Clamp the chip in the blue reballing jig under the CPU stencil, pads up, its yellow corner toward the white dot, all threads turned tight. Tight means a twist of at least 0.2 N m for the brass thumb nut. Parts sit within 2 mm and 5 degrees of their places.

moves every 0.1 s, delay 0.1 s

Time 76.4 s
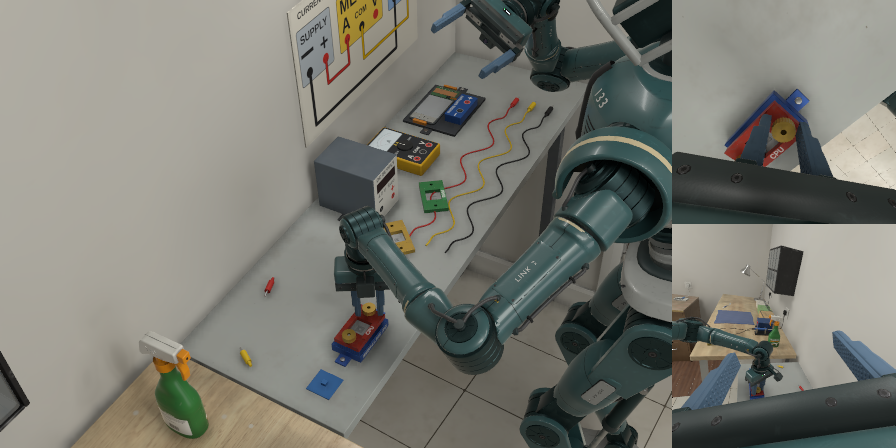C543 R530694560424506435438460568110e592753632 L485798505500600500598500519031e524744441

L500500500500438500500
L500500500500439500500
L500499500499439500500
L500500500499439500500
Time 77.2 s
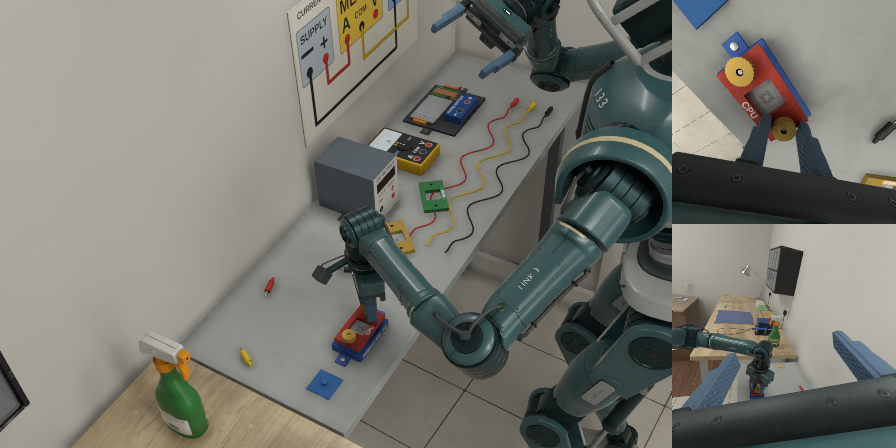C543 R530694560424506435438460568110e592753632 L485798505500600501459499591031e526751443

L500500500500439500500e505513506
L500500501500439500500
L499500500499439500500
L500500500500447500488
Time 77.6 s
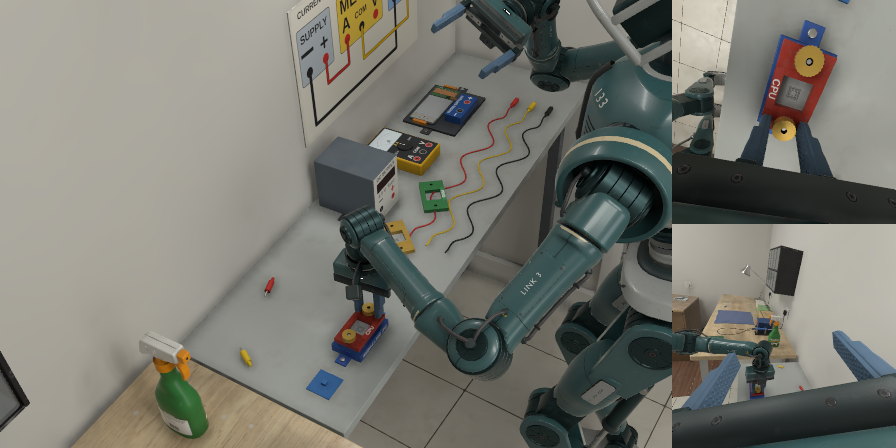C543 R530694560424506435438460568110e592753632 L484798505500600500403500526031e529756445

L500500500500488500500
L500500500500533500500
L500499500500557500500
L500500500500562500500
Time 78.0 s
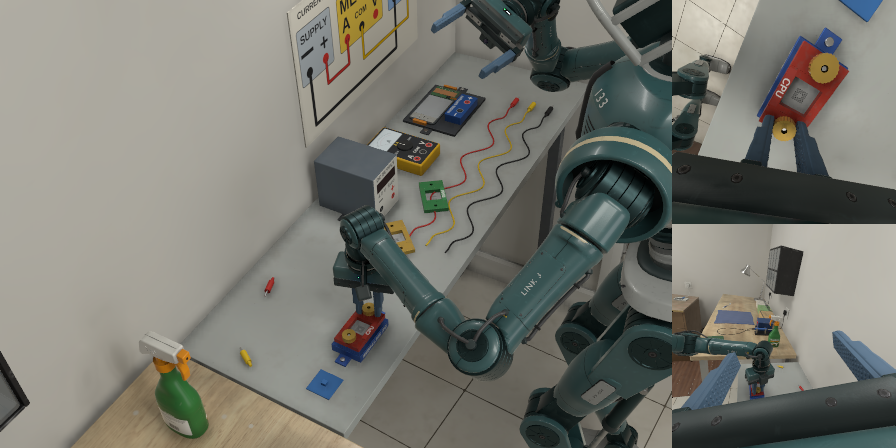C543 R530694560424506435438460568110e592753632 L485798505500600501412500548025e528754444

L499500500500562500500
L499500500500562500500
L499500500500561500500
L499500500500562500500
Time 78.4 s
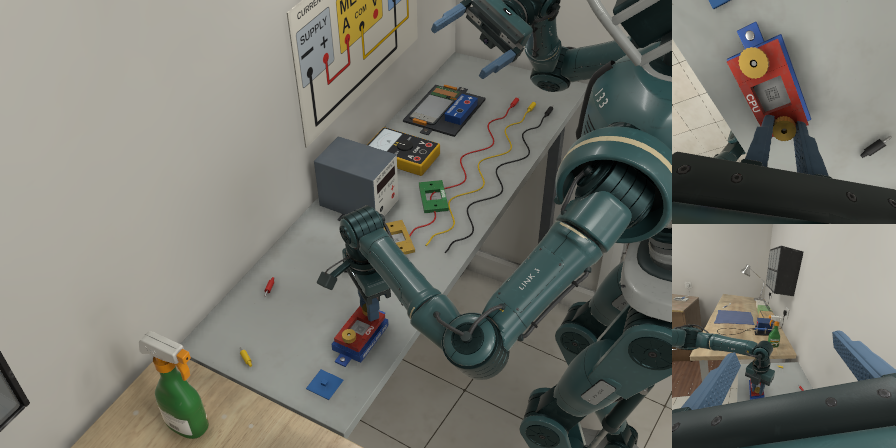C543 R530694560424506435438460568110e592753632 L485798505500600500483500599025e526749442

L499500500500562500500
L499500500501561500500
L499500501501561500500
L499500501500562500500
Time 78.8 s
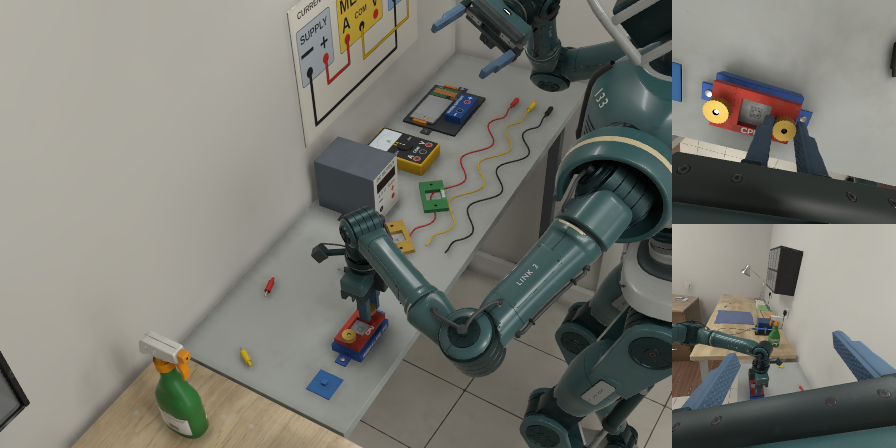C543 R530694560424506435438460568110e592753632 L485798505500600500566500575025e524746441

L499500501501562500500
L500500501501562500500
L500500501501562500500
L500500501501562500500
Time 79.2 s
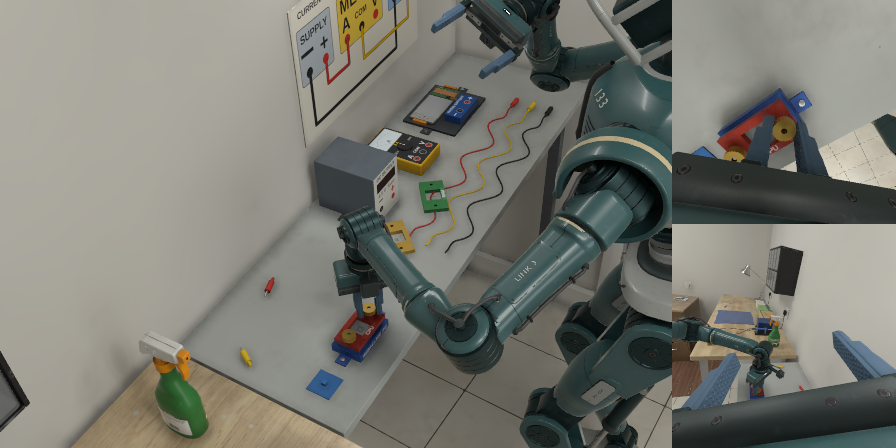C543 R530694560424506435438460568110e592753632 L484798505500600500600500495025e523743440

L500500501501562500500
L500500501501561500500
L501500501500561500500
L501500501500562500500
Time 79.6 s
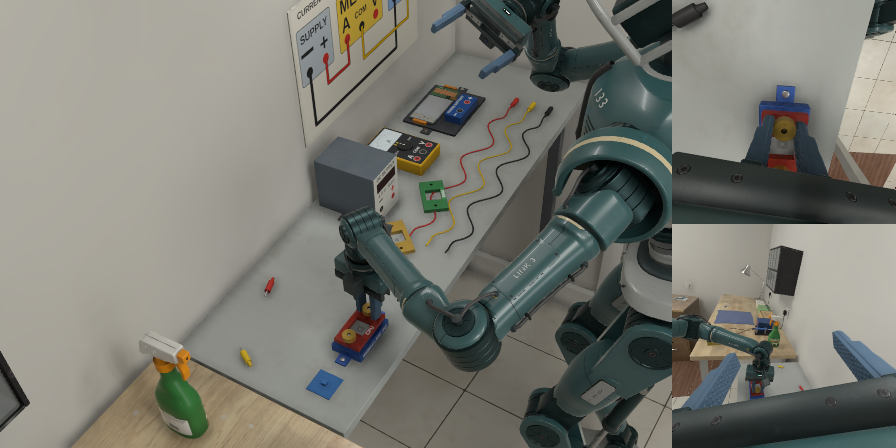C543 R530694560424506435438460568110e592753632 L484798505500600500559500419025e522740440

L501500501500562500500
L501500500500562500500
L501500500500562499500
L501500500500557499500
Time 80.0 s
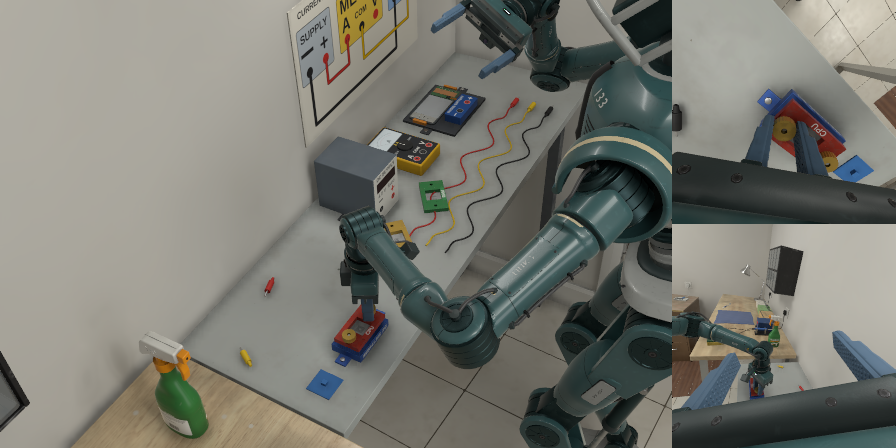C543 R530694560424506435438460568110e592753632 L484798505500600500473500404025e522738440

L501500500500536499500
L501500500500514500500
hold
hold
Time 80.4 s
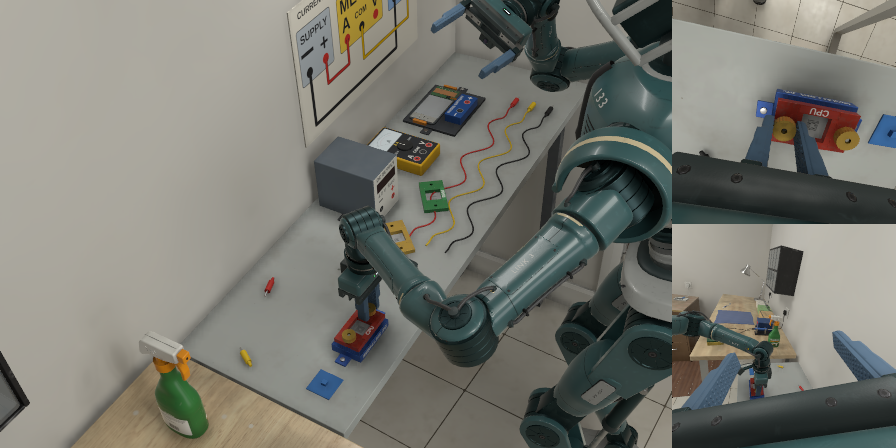C543 R530694560424506435438460568110e592753632 L484798505500600500443500418025e521738440

L501500500500475500510
L501500500500450500506
L501500500500439500500
L500500500500438500500
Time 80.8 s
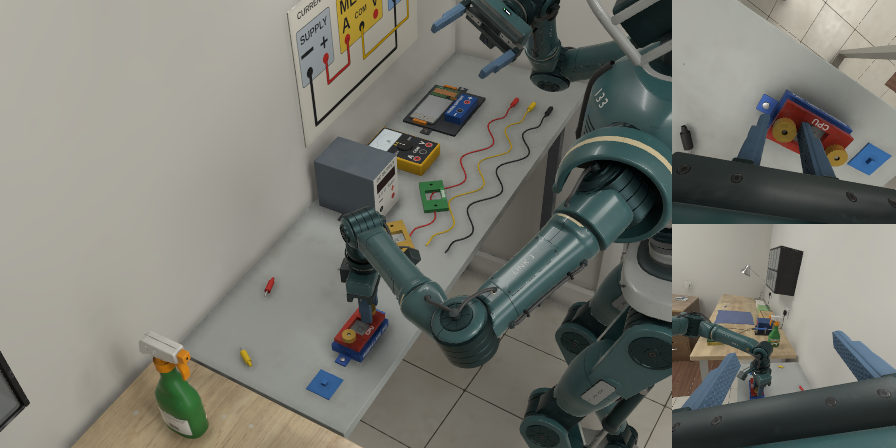C543 R530694560424506435438460568110e592753632 L485798505500600500496500400031e522739440

L500500500500438500500
L499499500500438500500
L500500499500439500500
L499500500500439500500
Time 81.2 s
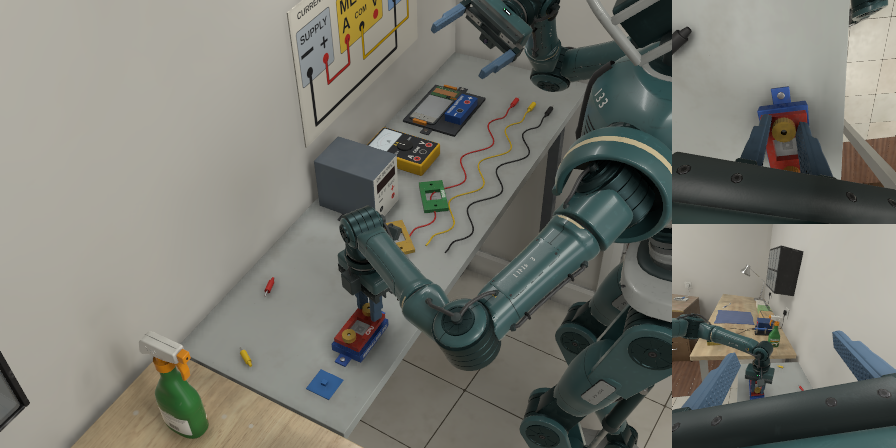C543 R530694560424506435438460568110e592753632 L485798505500600500576500435031e523741440

L500500500500439500500
L500500500500438500500e503509502
L500500500500438500500
L500500500500438500500
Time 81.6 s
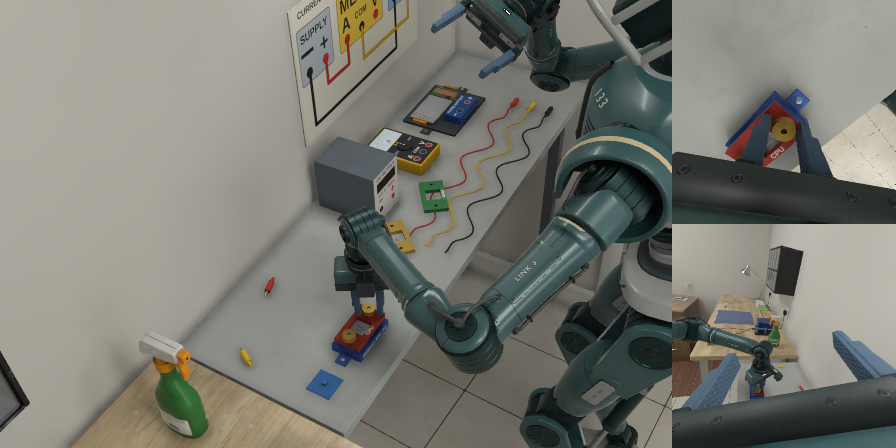C543 R530694560424506435438460568110e592753632 L485798505500600501598500519031e524744441

L500500500499439500500
L500500500499439500500
L500500500500438500500
L500499500500438500500
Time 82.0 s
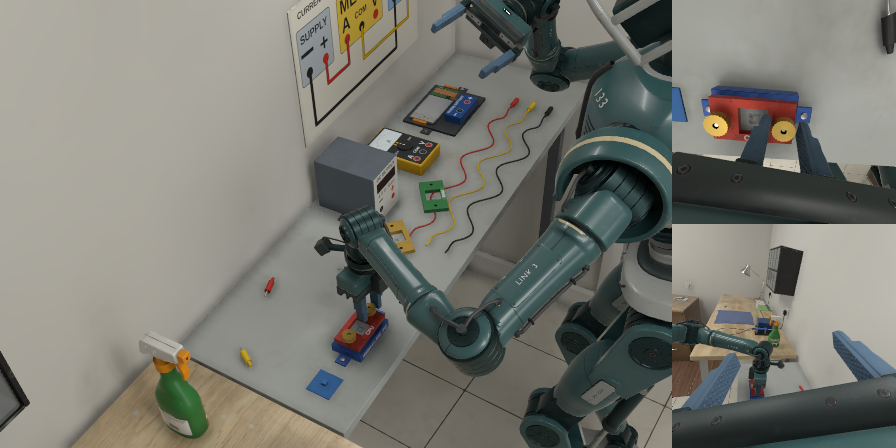C543 R530694560424506435438460568110e592753632 L484798505500600500546500589031e525747441

L500500500500439500500
L500500500500439500500
L500500500500439500500
L500500501500438500500
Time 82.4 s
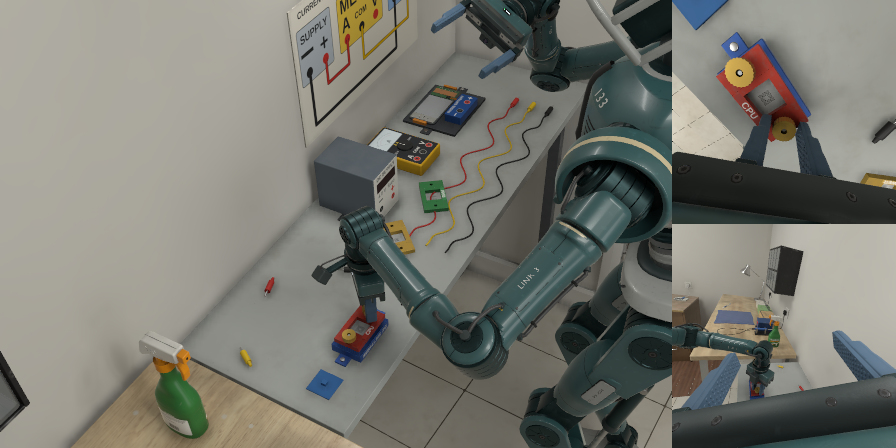C543 R530694560424506435438460568110e592753632 L484798505500600501460499592031e526750442

L500500500499438500500e505514507
L500500500499438500500
L500500500500439500500
L500500500500447500488
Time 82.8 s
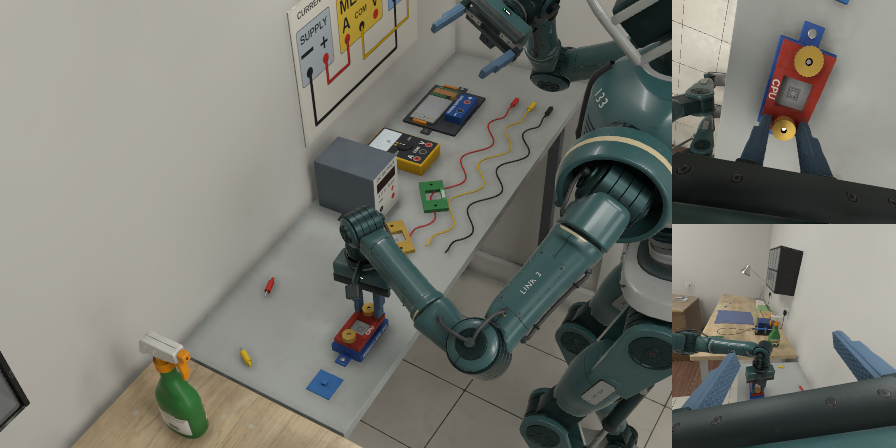C543 R530694560424506435438460568110e592753632 L485798505500600500403500526031e528756445

L500500500500488500500
L500500500500534500500
L500500500500557500500
L500500500500561500500
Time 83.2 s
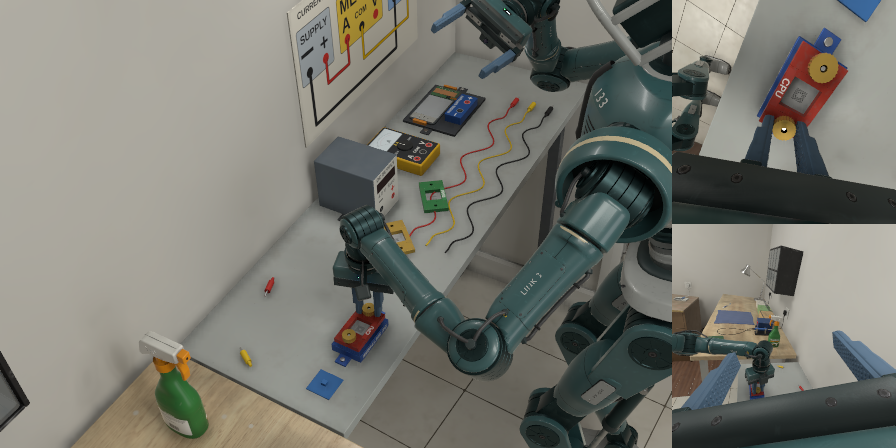C543 R530694560424506435438460568110e592753632 L485798505500600500413500548025e528754444

L500500500500561500500
L499501500500562500500
L499501500500562500500
L499501500500562500500
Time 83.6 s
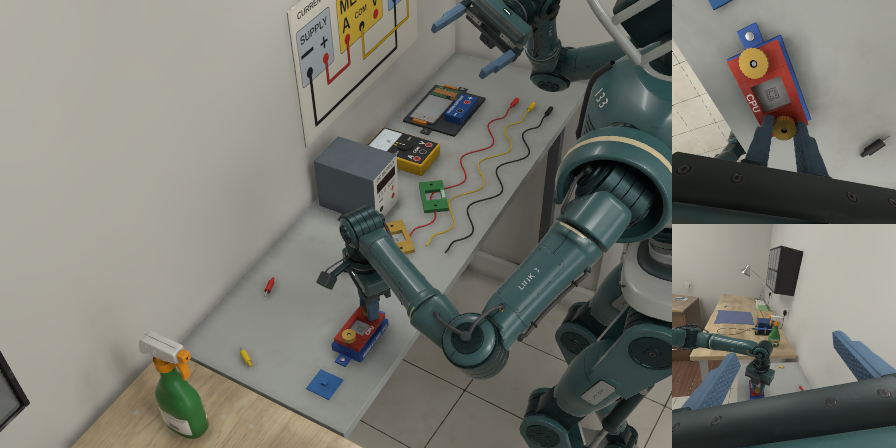C543 R530694560424506435438460568110e592753632 L485798505500600500483500599025e526749442

L499501500500561500500
L499501500501561500500
L499501501501561500500
L500501501500562500500
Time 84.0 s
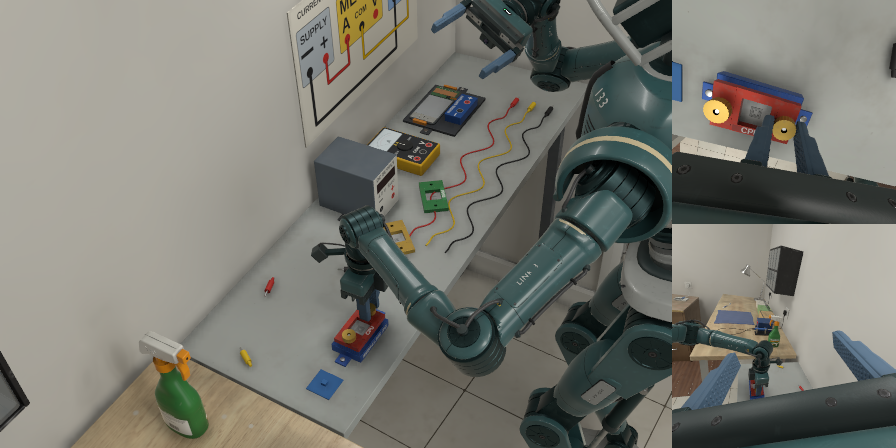C543 R530694560424506435438460568110e592753632 L485798505500600500566500575025e524745441

L500501501500562500500
L500501501501562500500
L500501501501561500500
L500501501501561500500
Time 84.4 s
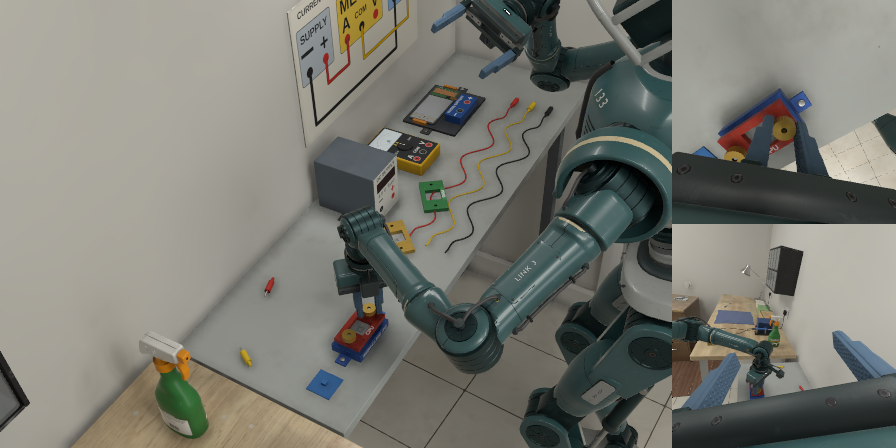C543 R530694560424506435438460568110e592753632 L484798505500600500600500495025e523742440

L500501501500562500500
L500501501500562500500
L500501501500562500500
L501501501500562499500
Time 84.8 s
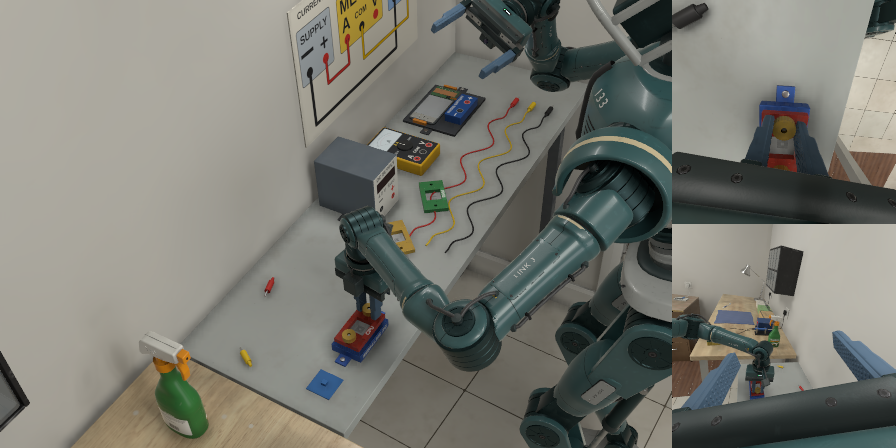C543 R530694560424506435438460568110e592753632 L484798505499600500558500419025e522740440

L501501500500562499500
L501501500500561500500
L501501500500562500500
L501501500500558499500
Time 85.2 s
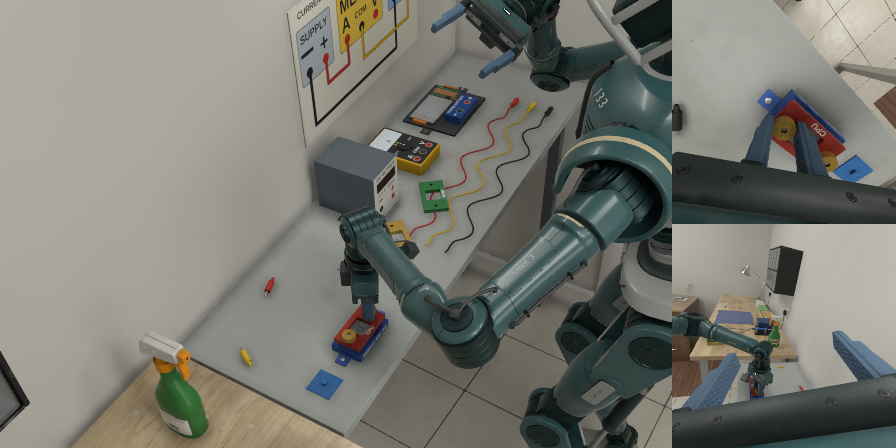C543 R530694560424506435438460568110e592753632 L484798505499600500473500404025e522738440

L501501500500537499500
hold
hold
L501501500500500500500
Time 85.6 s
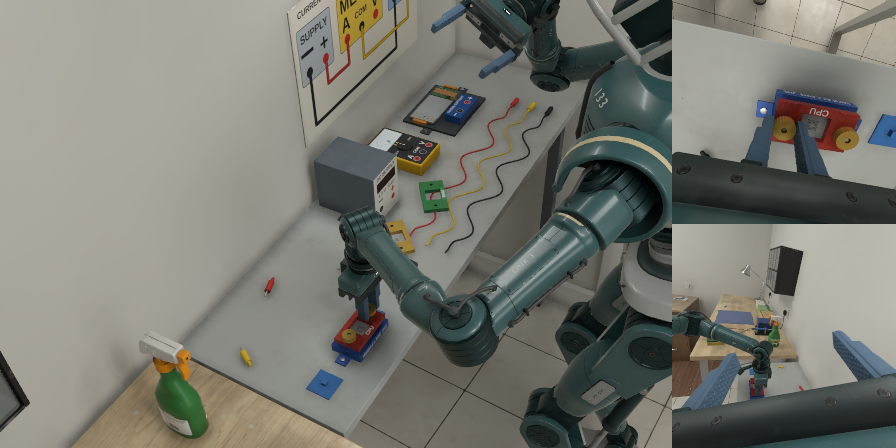C543 R530694560424506435438460568110e592753632 L484798505500600500443500418025e521737440

L501501500500496500510
L501501500500476500506
L501501500500453499500
L499499500500442500500
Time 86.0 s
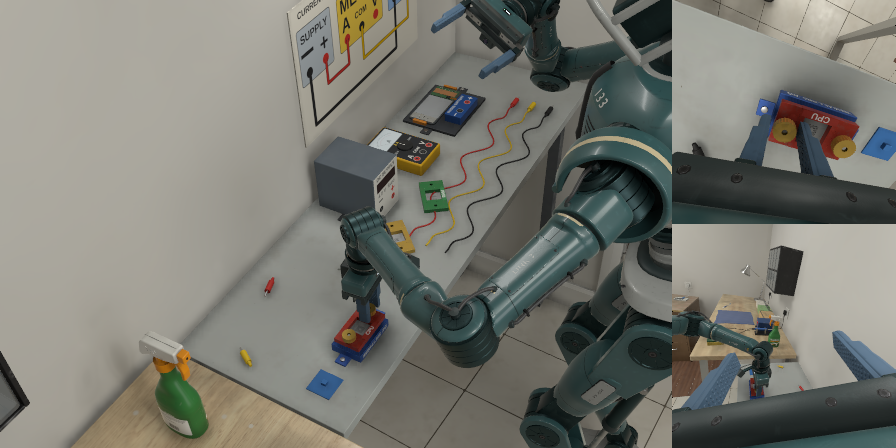C543 R530694560424506435438460568110e592753632 L485798505500600500473500404031e522738440

L499499500500440500500
L500500500500440500500
L500500500500440500500
L500500500500440500500
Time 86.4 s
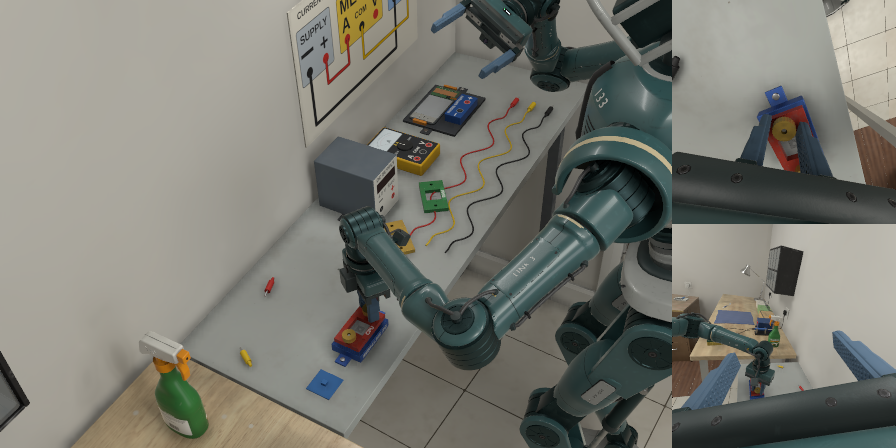C543 R530694560424506435438460568110e592753632 L485798505500600500557500418031e522740440

L500500500500440500500
L500500500499440500500
L500500500499440500500
L500500500500440500500e503509502
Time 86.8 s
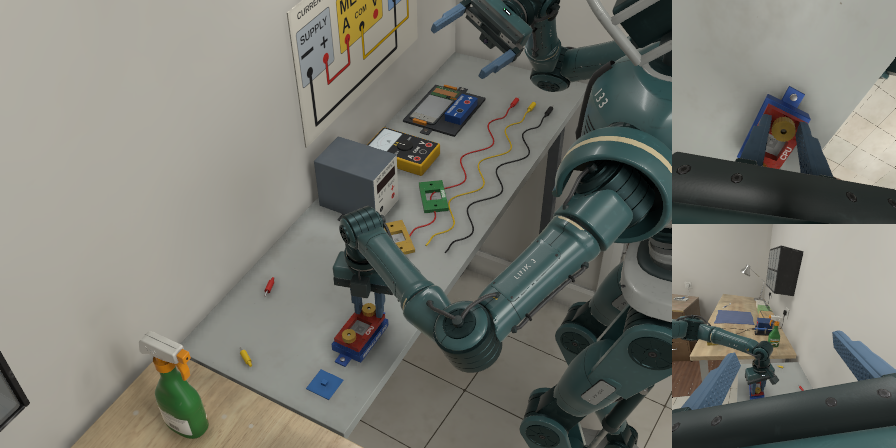C543 R530694560424506435438460568110e592753632 L484798505500600500600500491031e523742441

L500500500500440500500
L500500500500440500500
L499499500500440500500
L500500500500440500500
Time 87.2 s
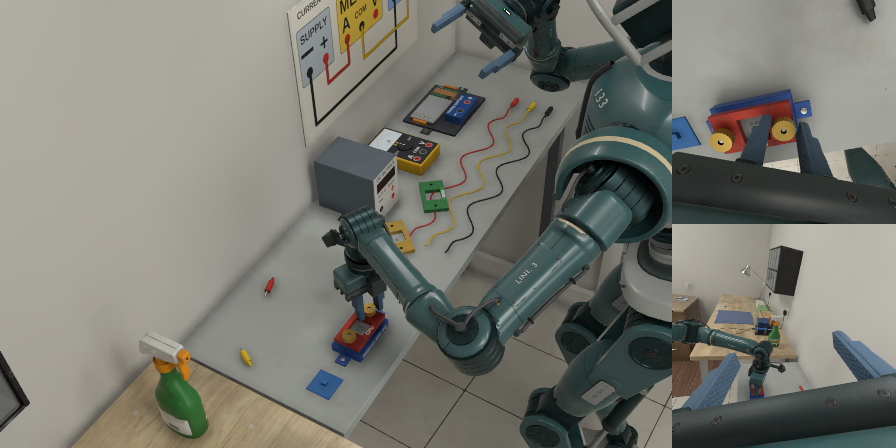C543 R530694560424506435438460568110e592753632 L484798505500600501571499570031e524746441

L500500500499440500500
L500500500499440500500
L500500500500440500500
L500500500500440500500
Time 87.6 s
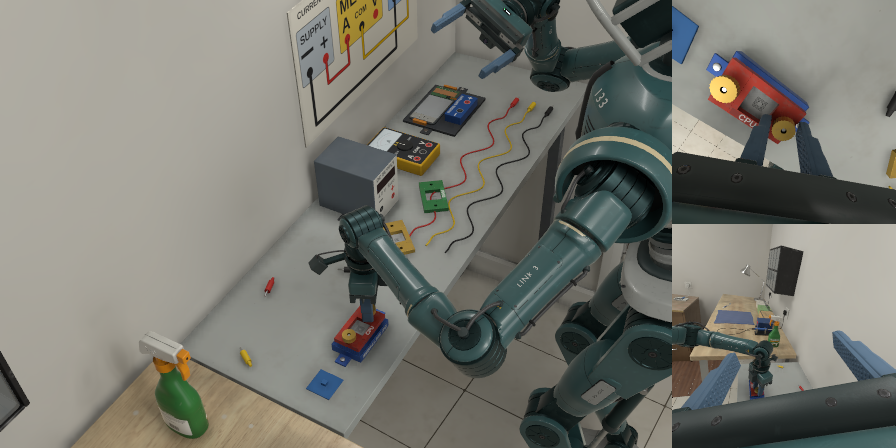C543 R530694560424506435438460568110e591753632 L484798505500600501491499600031e526749442

L500500500500440500500
L500500501499440500500
L500500500499440500500e505513506
L500500500500440500500
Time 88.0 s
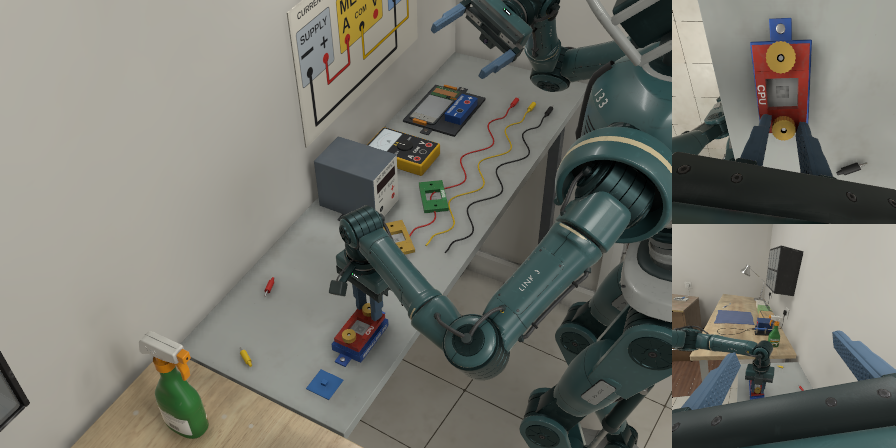C543 R530694560424506435438460568110e591753632 L484798505500600500418500557031e527753444

L500500500500448500483
L500500500500487500500
L500500500500531500500
L500500500500554500500
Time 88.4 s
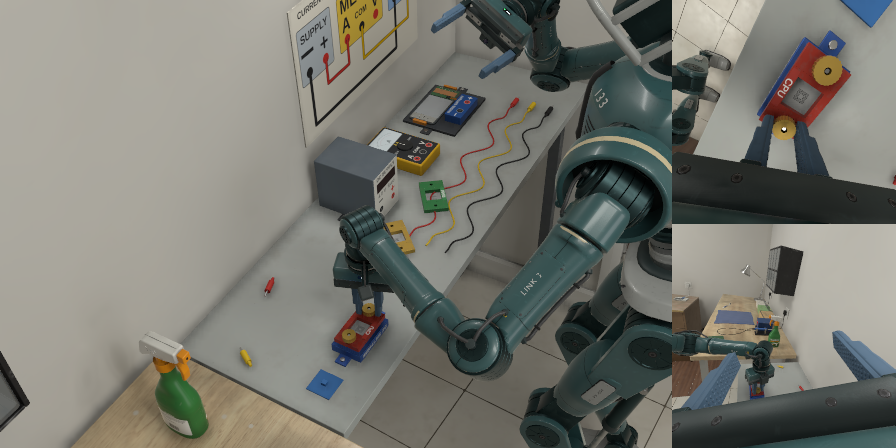C543 R530694560424506435438460568110e592753632 L485798505500600500408500538025e528754444

L500500500500558500500
L499500500500558500500
L499500500500558500500
L499500500500558500500
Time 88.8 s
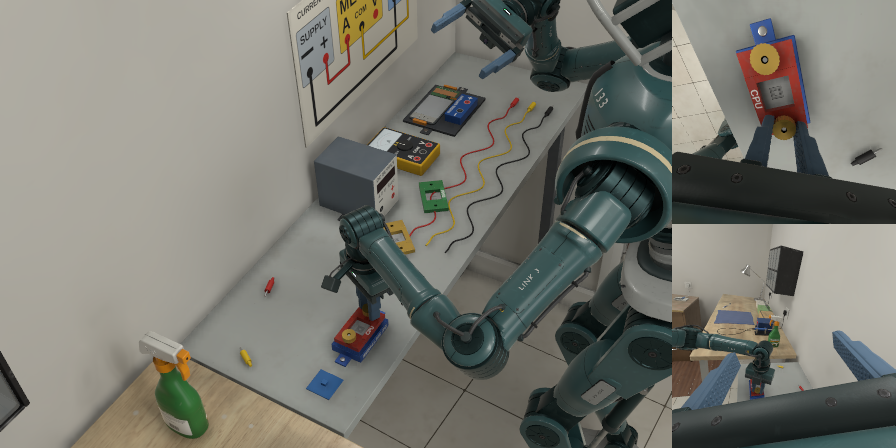C543 R530694560424506435438460568110e592753632 L485798505500600500468500595025e526750442

L499500500500557500500
L499500500501557500500
L499500500501558500500
L499500501501558500500
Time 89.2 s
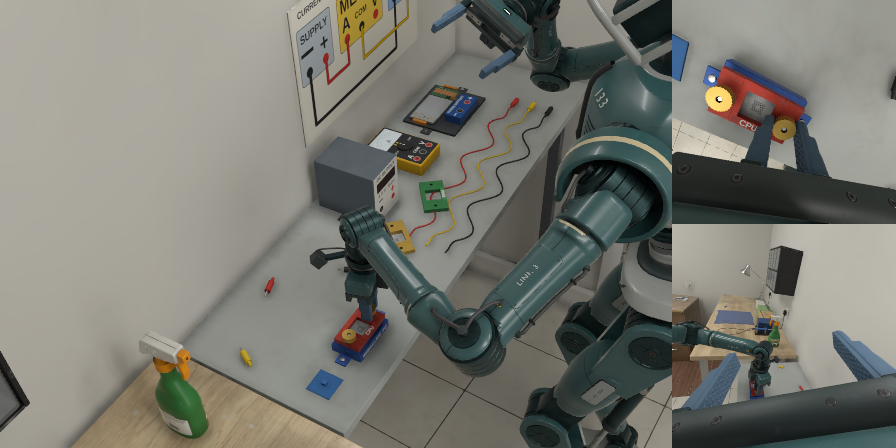C543 R530694560424506435438460568110e592753632 L485798505500600500549500587025e524746441

L499500501501558500500
L499500501501558500500
L500500501501558500500
L500500501501558500500
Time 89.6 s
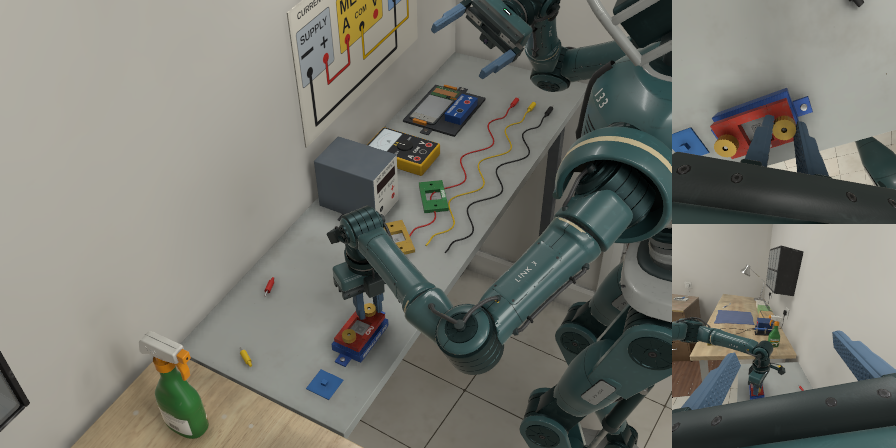C543 R530694560424506435438460568110e592753632 L484798505500600500598500521025e523743441

L500500501501558500500
L500500501501558500500
L500500501500558500500
L500501501500558500500
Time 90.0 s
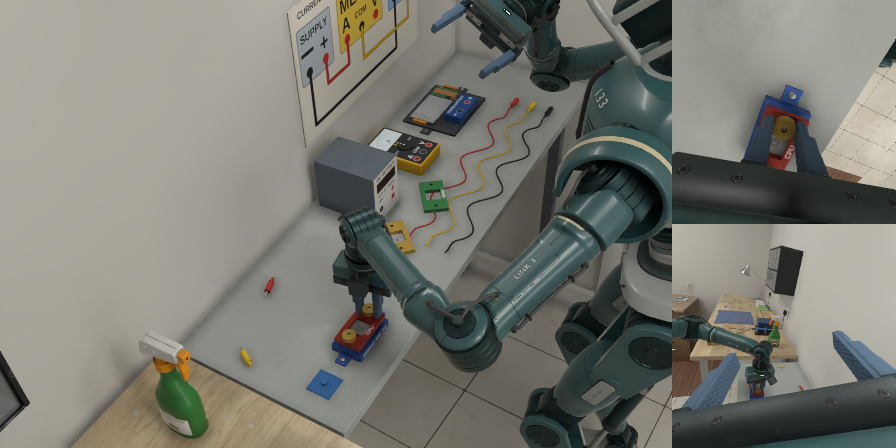C543 R530694559424506435438460568110e592753632 L484798505500600500581500441025e523741440

L501501501500558500500
L501501501500558500500
L501501501500558499500
L501501500500558499500
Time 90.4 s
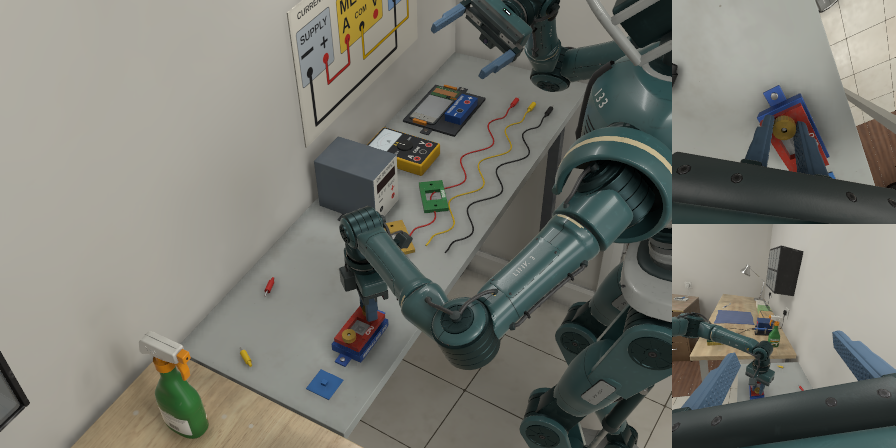C543 R530694560424506435438460568110e592753632 L484798505499600500510500401025e522739440

L501501500500555499500
L501501500500535500500
L501501500500514500500
hold
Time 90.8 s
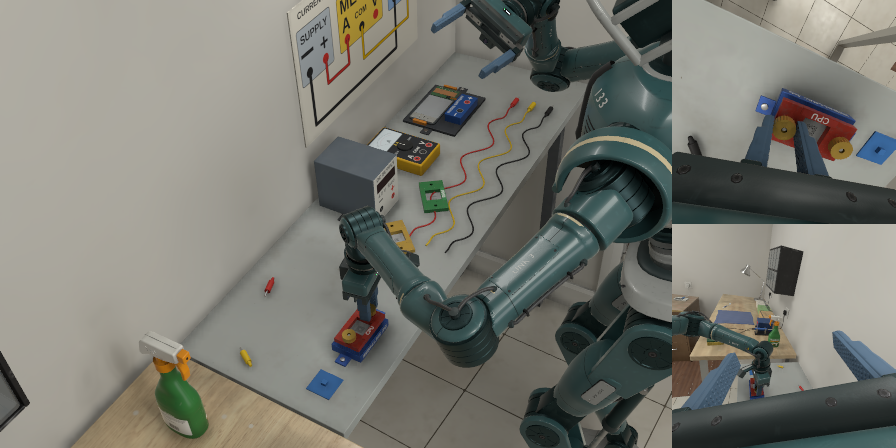C543 R530694560424506435438460568110e592753632 L484798505499600500459500409025e522738440

hold
L501501500500512499500
L501501500500523499500
L501501500500518500500
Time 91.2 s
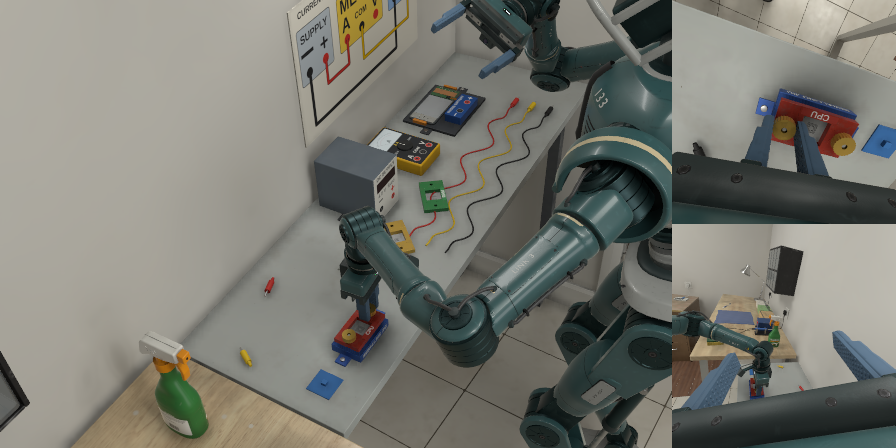C543 R530694560424506435438460568110e592753632 L484798505500600500445500417026e521737440

L500500500500507500500
hold
hold
L500500500501513500500
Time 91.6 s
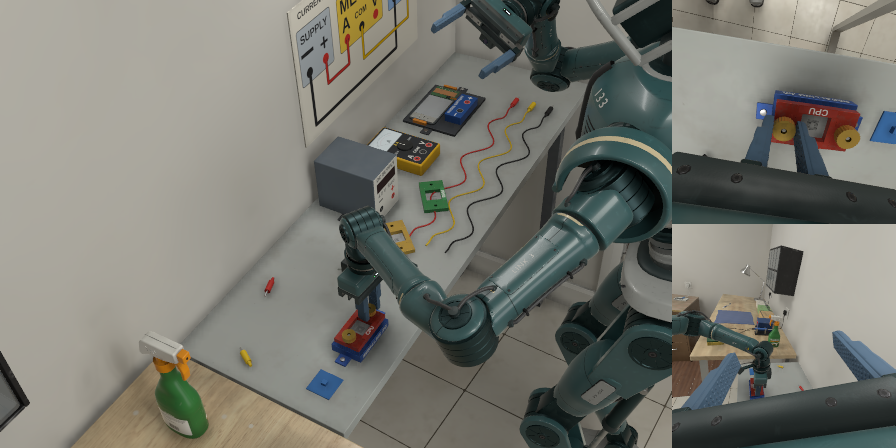C543 R530694560424506435438460568110e592753632 L485798505500600500440500420025e521737440

L500500500501523500500
L500500500500518500500
hold
L500500501500502500500
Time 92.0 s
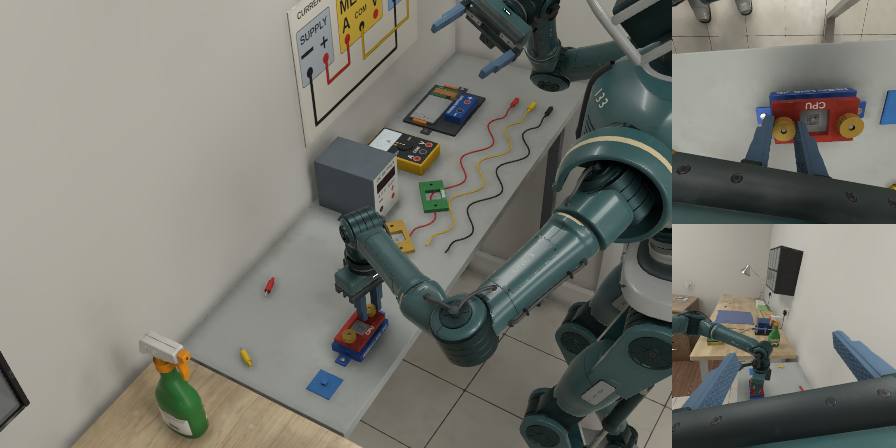C543 R530694560424506435438460568110e592753632 L484798505500600500424500435025e521737440

hold
L500500500500501500518
hold
hold
hold
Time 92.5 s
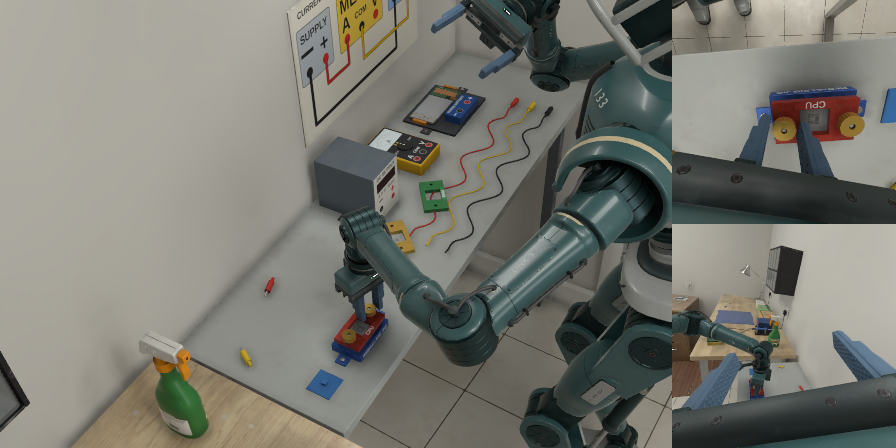C543 R530694560424506435438460568110e592753632 L485798505500600500423500436041e521737440

hold
hold
L500487500
L500474500500497501500
L501468500502485505503
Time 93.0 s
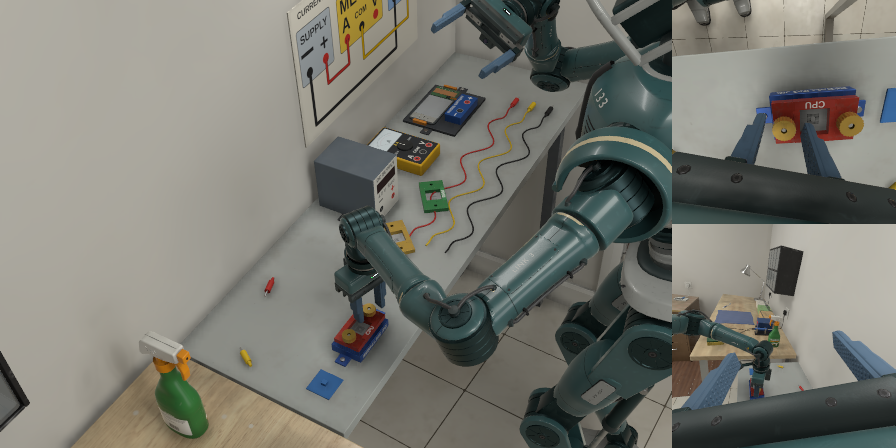C543 R530694560424506435438460568110e592753632 L484795505500600500423500436043e521735439

L503471500504471509505
L505477499506462511500
L505483499508459511503
L505487499511458510500
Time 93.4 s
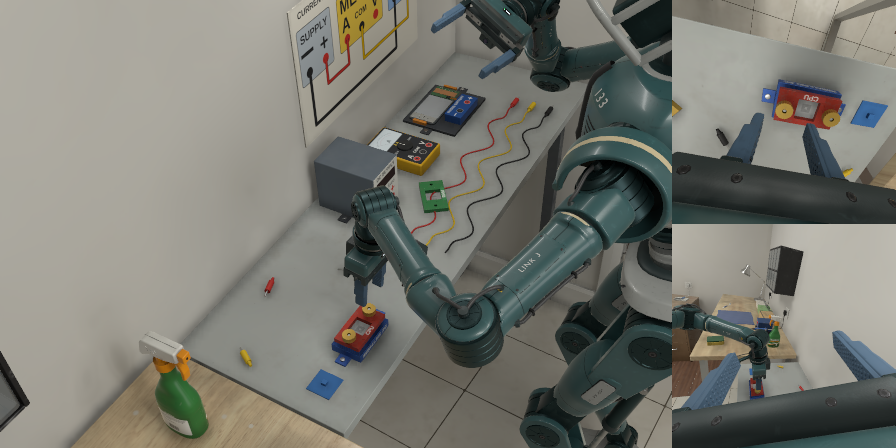C543 R530694560424506435438460568110e592753632 L486783505486599504458497410051e524731433

L505488499513458510503
L505488498515459510500
L505488498516460509503
L506487499518460508500
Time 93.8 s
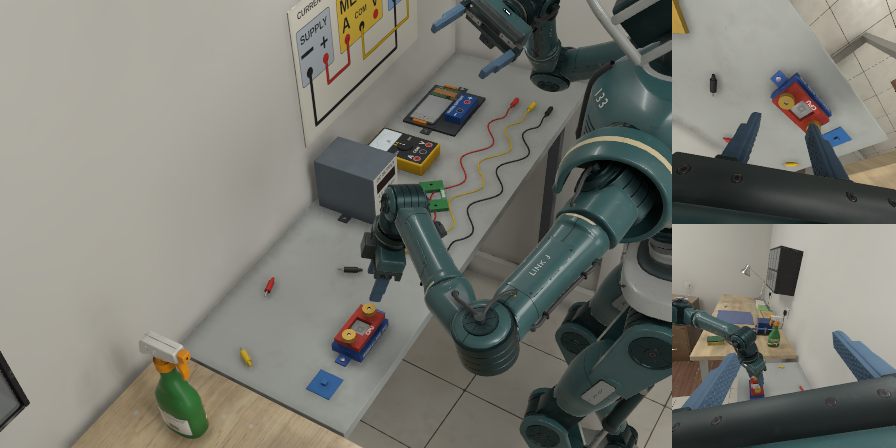C543 R530694560424506435438460568110e592753632 L488778504467594508516514402057e529728427

L506487499520462508500
L505488499521465508500
L504489499520468506503
L503491499516476504500
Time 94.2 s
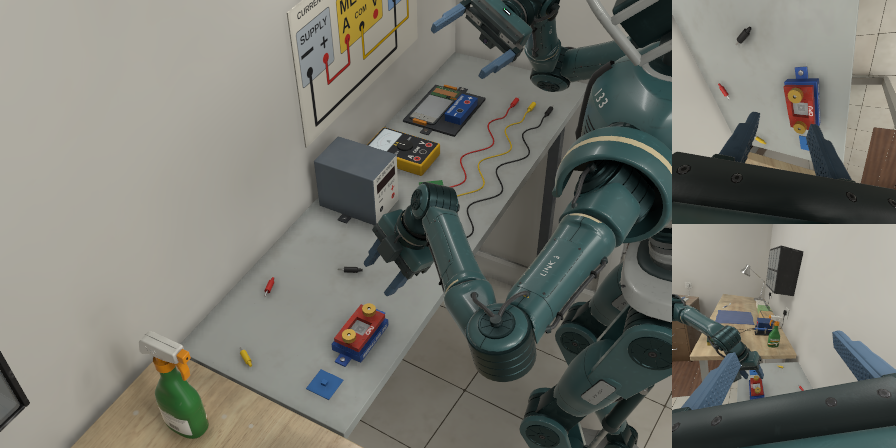C543 R530694560424506435438460568110e592753632 L490773504450586512558544431060e533725423

L502494500512484503500
L502498500506491502500
L501499500
L500500500
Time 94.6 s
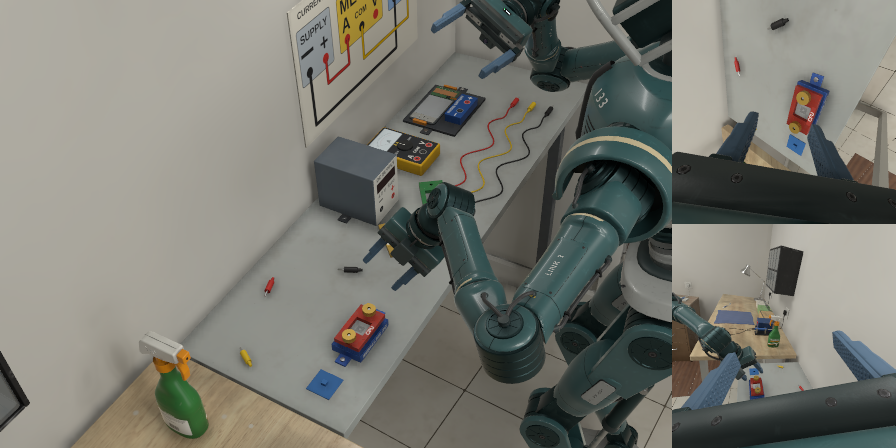C543 R530694560424506435438460568110e592753632 L491771504444582513568555452060e534724422

hold
hold
hold
hold
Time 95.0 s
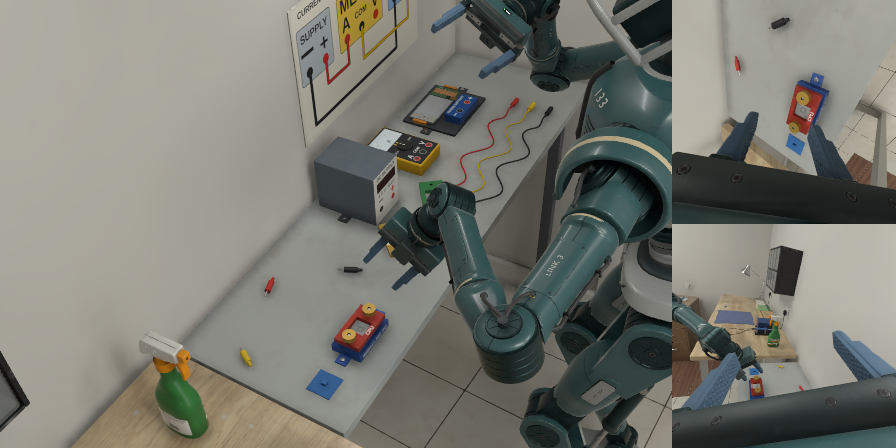C543 R530694560424506435438460568110e592753632 L491770503444582513568555452060e534724422

hold
hold
hold
hold
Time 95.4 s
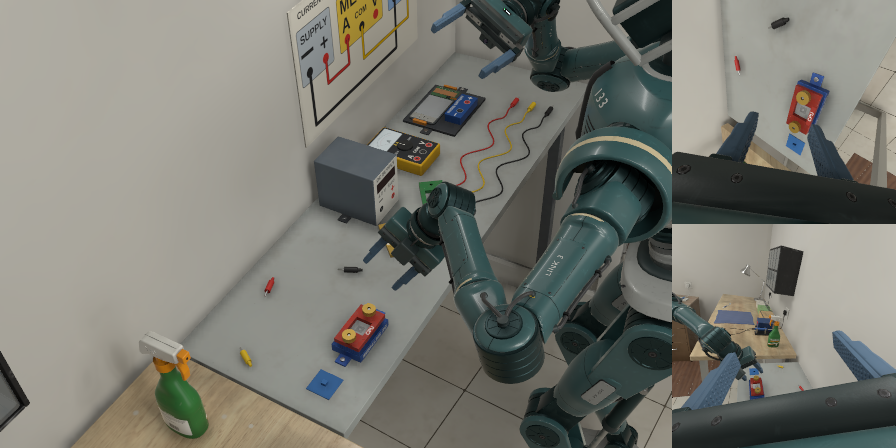C543 R530694560424506435438460568110e592753632 L491770503444582513568555451060e534724422

done
